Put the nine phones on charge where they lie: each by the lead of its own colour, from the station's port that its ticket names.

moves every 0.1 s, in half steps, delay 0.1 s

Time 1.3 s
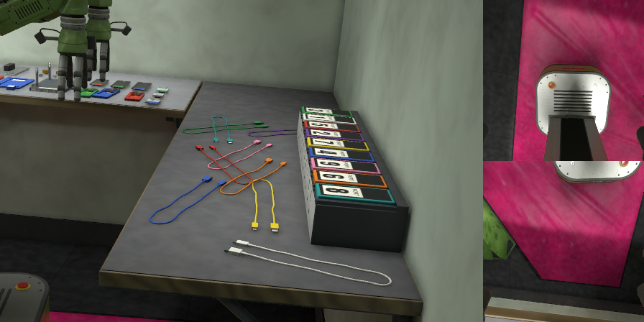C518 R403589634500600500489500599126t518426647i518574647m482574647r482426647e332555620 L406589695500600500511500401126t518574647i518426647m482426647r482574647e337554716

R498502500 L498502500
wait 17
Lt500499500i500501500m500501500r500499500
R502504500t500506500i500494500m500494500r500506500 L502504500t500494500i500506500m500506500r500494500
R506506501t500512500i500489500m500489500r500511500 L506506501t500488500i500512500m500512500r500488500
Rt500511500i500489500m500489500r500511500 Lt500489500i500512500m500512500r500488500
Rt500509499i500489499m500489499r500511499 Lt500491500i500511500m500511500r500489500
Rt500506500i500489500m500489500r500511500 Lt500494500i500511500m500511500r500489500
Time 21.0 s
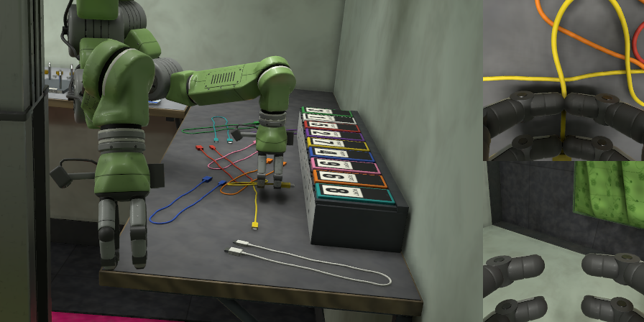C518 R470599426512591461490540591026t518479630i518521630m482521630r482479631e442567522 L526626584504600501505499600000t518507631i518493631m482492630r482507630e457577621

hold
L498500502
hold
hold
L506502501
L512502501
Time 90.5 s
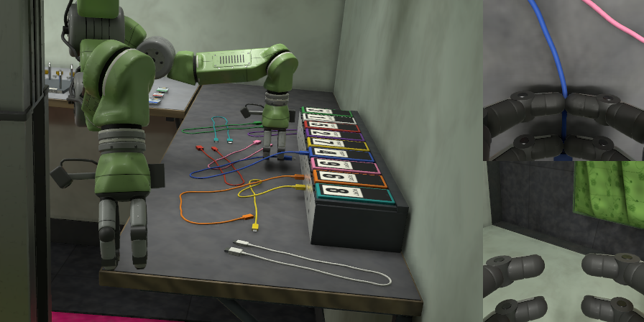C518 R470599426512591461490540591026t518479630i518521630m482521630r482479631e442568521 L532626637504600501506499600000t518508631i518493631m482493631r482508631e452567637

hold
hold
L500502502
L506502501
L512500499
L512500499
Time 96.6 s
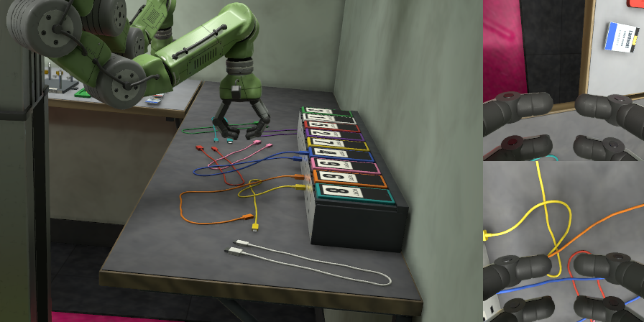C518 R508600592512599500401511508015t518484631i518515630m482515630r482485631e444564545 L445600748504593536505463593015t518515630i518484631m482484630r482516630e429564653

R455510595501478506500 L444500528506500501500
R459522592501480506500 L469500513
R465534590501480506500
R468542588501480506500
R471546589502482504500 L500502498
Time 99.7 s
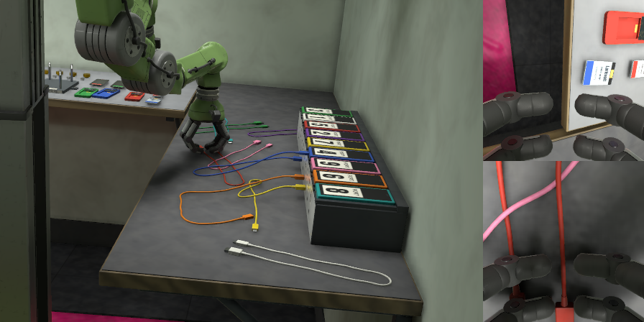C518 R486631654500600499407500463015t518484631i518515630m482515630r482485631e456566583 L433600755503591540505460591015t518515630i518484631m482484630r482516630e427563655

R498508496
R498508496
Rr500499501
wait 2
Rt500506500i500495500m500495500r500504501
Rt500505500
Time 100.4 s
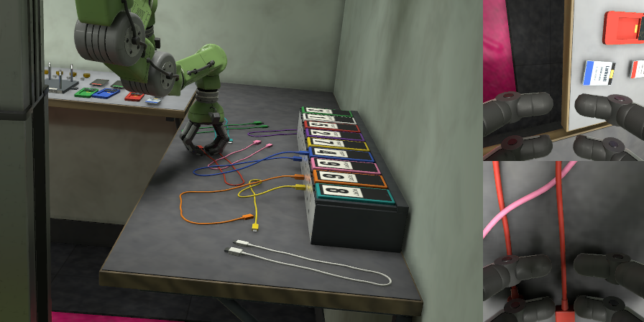C518 R486632654501600500407501463015t518484631i518515631m482515631r482485630e455566583 L432600755503591540505460591015t518515630i518484631m482484630r482516630e427563655

Rt500505500i500495500m500495500
Rt500504500i500495500m500495500r500505500
Ri500495500m500495500r500505500
Rt500503500i500495500m500495500r500505500
Rt500504500i500495500m500495500r500504500
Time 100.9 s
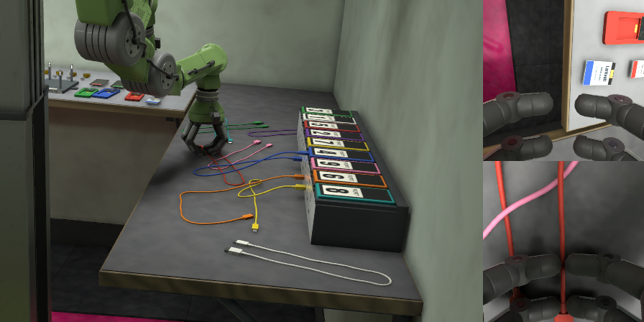C518 R486632654501600500407501463001t518492631i518508631m482509631r482490630e455566583 L432600755503591540505460591015t518515630i518484631m482484630r482516630e427563655

Ri500494499m500500499r500499500
Rt500505499i500494499
Rt500502498i500496497m500495498r500503499
Rt500504496i500493495m500492496r500506497
hold
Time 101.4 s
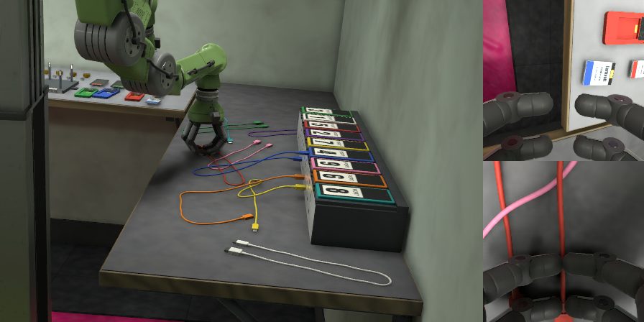C518 R486632654501600500407501463000t518493632i518507632m482508631r482491630e455566583 L432600755503591540505460591015t518515630i518484631m482484630r482516630e427563655

Rt500505496i500492495m500492496r500507497
Ri500491495
Rt500506496i500491494m500491495r500508496
Rt500507496i500490494m500490495r500509496
R497504494t500507495i500489493m500489494r500510495
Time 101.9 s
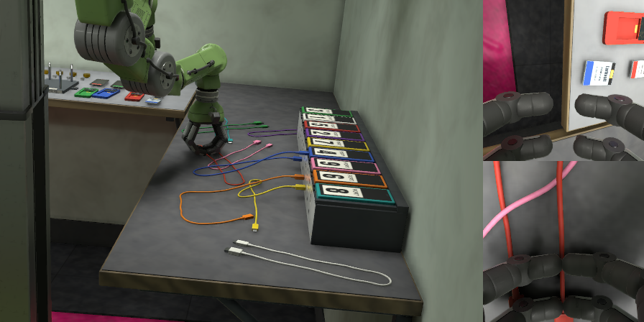C518 R486632654501600500407501463000t518492631i518507631m482507631r482491630e455566583 L432600755503591540505460591015t518515630i518484631m482484630r482516630e427563655

R497496494t500508495i500488493m500489493r500511494
R500490496i500487492m500488492
R500482500t500509494i500487491m500487492r500513493
R498478498i500486491r500513492
R498476498m500487491
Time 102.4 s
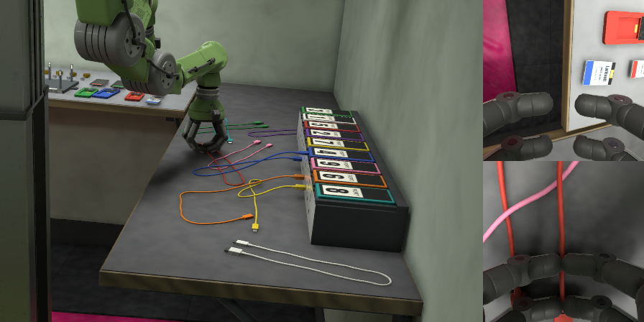C518 R486629654500600500407500463000t518492631i518507631m482506631r482491631e455566583 L433600755503592540505460591015t518515630i518484631m482484630r482516630e427563655

R498482498
hold
hold
R500502498
hold
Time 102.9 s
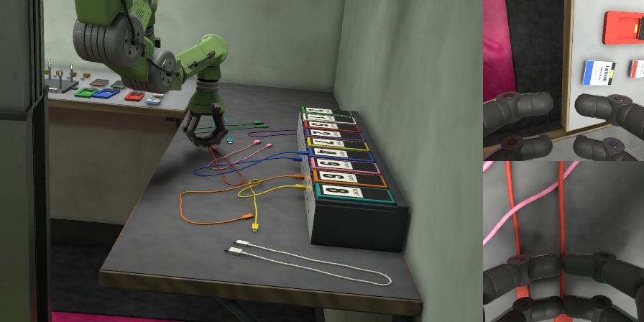C518 R486626654500600499407500463000t518492631i518507631m482506631r482491631e455565583 L433600755503591540505460591015t518515630i518484631m482484630r482516630e427563655

hold
hold
R500502496
hold
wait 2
R505492491500514500500t500514490i500479485m500480485r500520486
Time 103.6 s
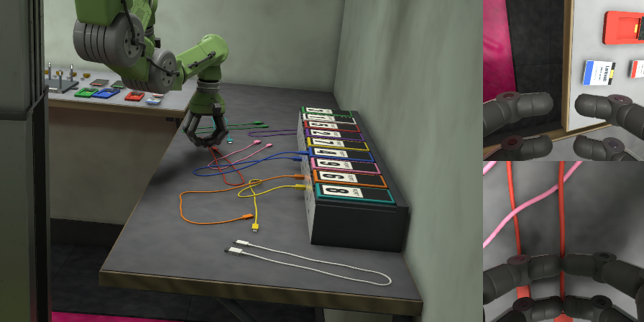C518 R486626654500600499407500463000t518492631i518507631m482506631r482491631e455565583 L433600755503591540505460591015t518515630i518484631m482484630r482516630e427563655

R515480485500530500500t500516488i500476481m500477482r500523483
R524468478500544498500t500517487m500476481r500523482
R529460473500556498500i500475480r500524482
R531458471498560498500i500475479m500475480r500525481
R533458473498560498500t500517486i500474478m500475479r500525480e514480497 Le500500502
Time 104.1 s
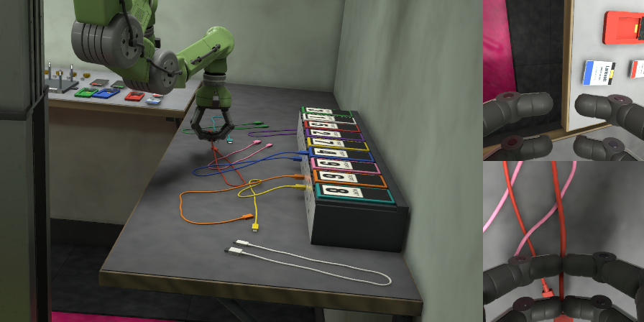C518 R491619649501600499400501493000t518493631i518507631m482506631r482491630e457564580 L433600755503591540505460591015t518515630i518484631m482484630r482516630e427563655

R533458473498562498500t500518486i500473478m500474479r500526480
R531458471498562498500t500518485i500473477m500473478r500526479
R531458471498560498500t500519485i500472476m500473477r500527478
R533456473498560498500t500519484m500472476
R535462470498562500500i500471475r500528477
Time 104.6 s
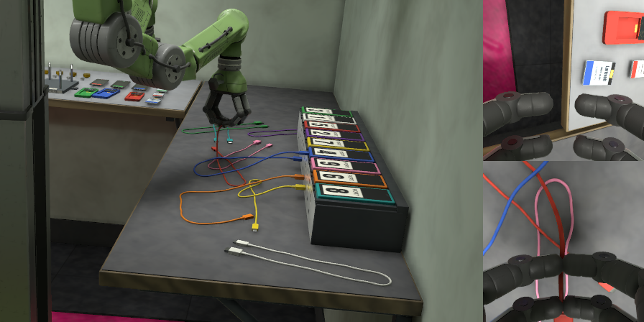C518 R500607642501600498413502549000t518493631i518506631m482506631r482491630e460561578 L433600755503591540505460591015t518515630i518484631m482484630r482516630e427563655

R535470468498560500500t500520483i500471474m500471474r500529476
R541482466496560500500i500470473r500529475
R545492463496560500500m500470473
R544498461498560498500
R546500459498560498500r500530475
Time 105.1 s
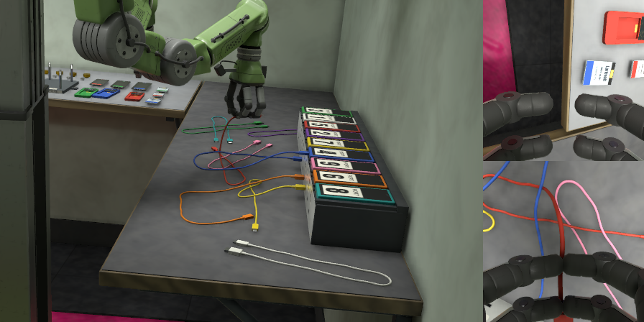C518 R511600633499600495455504589000t518493631i518506631m482506631r482491630e466558577 L433600755503591540505460591015t518515630i518484631m482484630r482516630e427563655

R544508459498558500500
R539518464498552500500
R527542469498536500500
R518566474500522500500t500521482
R512584481500510498500
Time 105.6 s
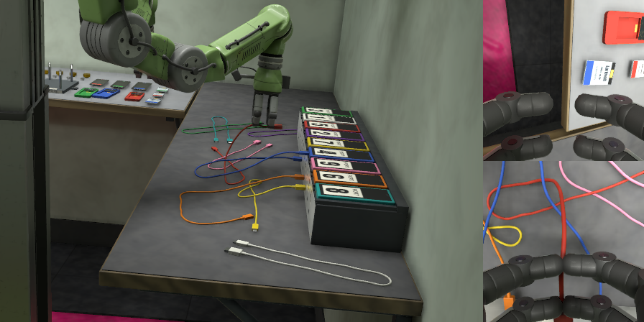C518 R522604624496600494502506600000t518493631i518506631m482506631r482491630e472561574 L433600755503591540505460591015t518515630i518484631m482484630r482516630e427563655

R513588485
R519574488
R527552491502500500500
R528530495
R522516498
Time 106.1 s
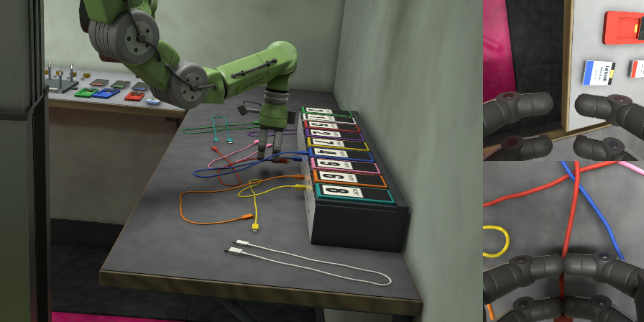C518 R528624620496600494507506600000t518494631i518507631m482506631r482491630e473568572 L433600755503591540505460591015t518515630i518484631m482484630r482516630e427563655

R512506497
hold
hold
hold
hold
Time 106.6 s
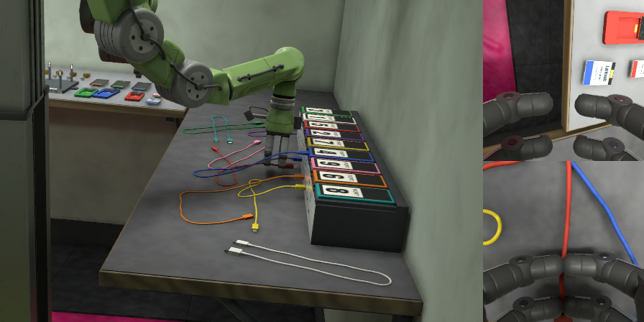C518 R531626620496600495507506600000t518494631i518507631m482506631r482491630e475568572 L433600755503591540505460591015t518515630i518484631m482484630r482516630e427563655

R506502499496500504500
R512502499493500507500
R514500499495500507500
R512500499
R508500497
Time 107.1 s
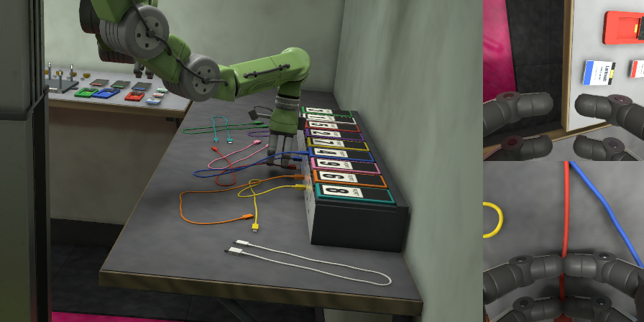C518 R533626620492599491507509599000t518494631i518507631m482506631r482491630e479564575 L433600755503591540505460591015t518515630i518484631m482484630r482516630e427563655

R508500497
R510500497
R512500499
R516500498
R520500496
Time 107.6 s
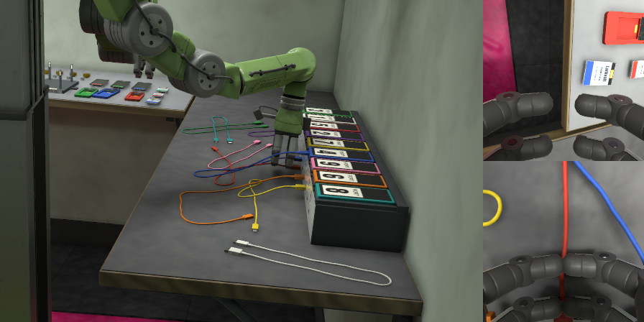C518 R535626620491599491507510599000t518494631i518507631m482506631r482491631e481562576 L432600755503591540505460591015t518515630i518484631m482484630r482516630e427563655

R524500496500500498500r500530474
R522500498
hold
R514498499
R506500497
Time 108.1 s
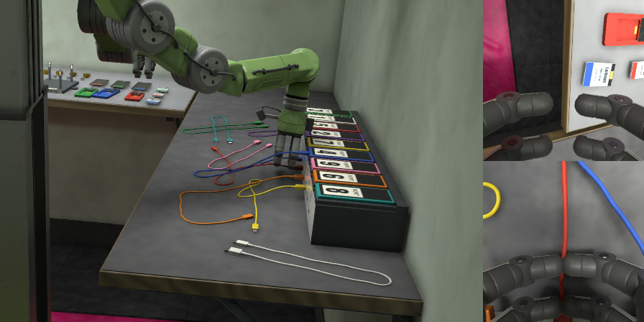C518 R537626620491599491507510599000t518494631i518507631m482506631r482491631e483561577 L432600755503591540505460591015t518515630i518484631m482484630r482516630e427563655

R498500498
R496500498
hold
hold
hold
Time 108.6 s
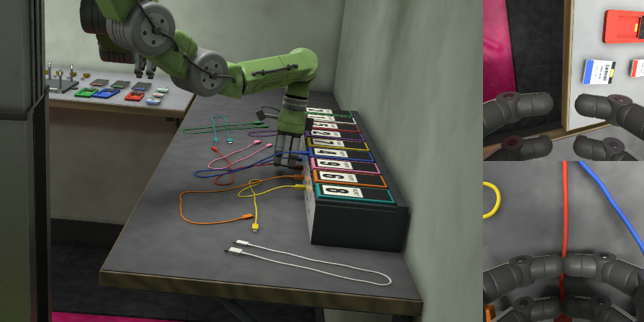C518 R537626619492599491507510599000t518494631i518507631m482506631r482491631e482562576 L433600755503591540505460591015t518515630i518484631m482484630r482516630e427563655

hold
hold
Rt500518485i500472476m500473476r500527477 L521500488500504500500t500506500i500495500m500495500r500505500
Rt500508492i500485488m500486488r500515489 L546500475498510500500
R496496498t500496498i500502497m500503497r500499497 L571500465496514500500
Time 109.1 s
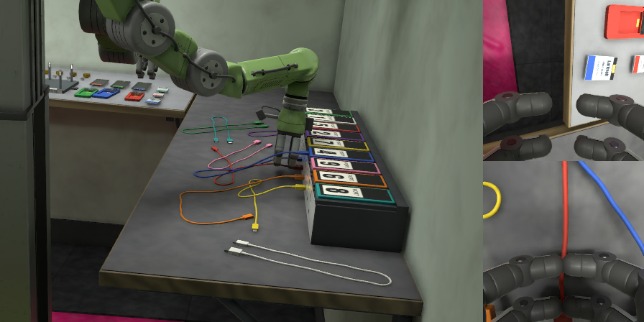C518 R537626619492599491507510599000t518494631i518506631m482506631r482491631e482562576 L436600753503592540507460591020t518518630i518482631m482482630r482518630e427563654

R494488501t500491500i500509500m500509500r500493500 L586498459496518498500
R486474499t500491500i500511500m500510500r500492500 L592500457496520498500
R477460494502500498500r500492501 L594500455494520501500
R464458479506500495500t500498501i500504501m500504501r500497501 L594502455494520501500
R454456464509500491500i500500501m500501500 L594500453496520500500
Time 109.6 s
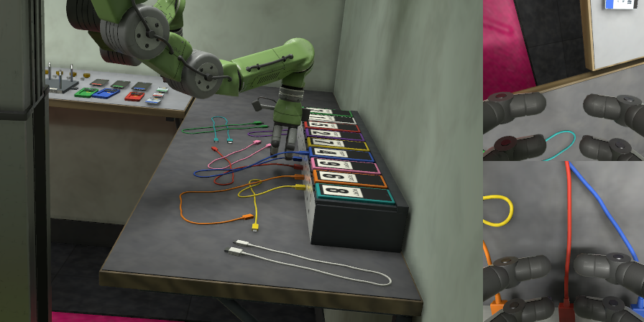C518 R533619619493599492507508599017t518483630i518516630m482516630r482484630e480563575 L460599742509593535523464590026t518521630i518479631m482479630r482521630e430563650

R454452456511500491500t500501500i500499500m500499500 L591498447496520500500
R461446454509500491500r500501500 L589498441494520499500
R478442456 L582500438494520501500
R492444455 L580502434494520501500
R498462436496500500500 L577502428494520501500
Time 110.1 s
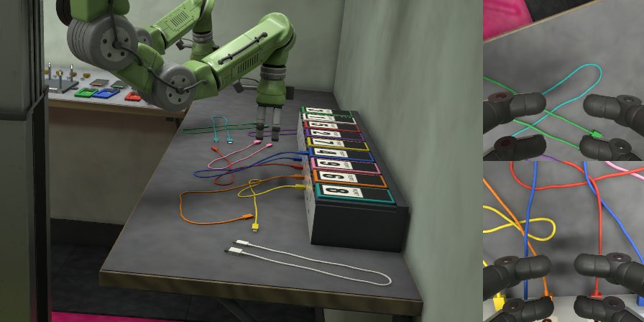C518 R524604608501600500507500600016t518484630i518516630m482515630r482484631e467568563 L485599727513595529540468586026t518521630i518479631m482479630r482521630e434562649

R498482414494500499500 L575502424496520500500
R498494400492500499500 L568500419496520500500
R500500394492500499500e488492477 L564498415496520500500e509488489
R501504391492500499500 L558498412494518503500
R501506391494500499500 L553502410494518503500
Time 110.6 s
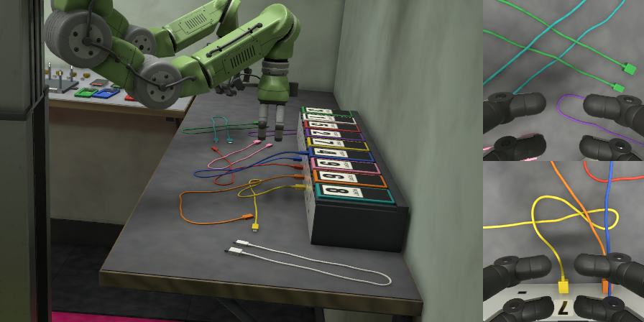C518 R524599584502600495507505600015t518484630i518516630m482515630r482484630e461565553 L505599705516596522556473578026t518521630i518479631m482479630r482521630e436561646

R503506391492500499500 L551502409496520502500
R505504391492500499500 L547500405496520502500
R508502393492500499500 L539500402494520503500
R508502393492500499500 L532502398494520503500
R510504395492500499500 L526502399494520503500
